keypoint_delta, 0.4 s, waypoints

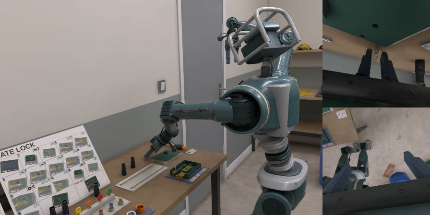R 403 91 1602, 0 100 0, 58 0 82, 110. L -108 574 1452, -68 70 21, -29 1 -96, 19. Base. Camera 595, -1 21 98, 100 5 0

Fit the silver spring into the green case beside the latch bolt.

R500500500 L500510500500501500500500500 B500500500
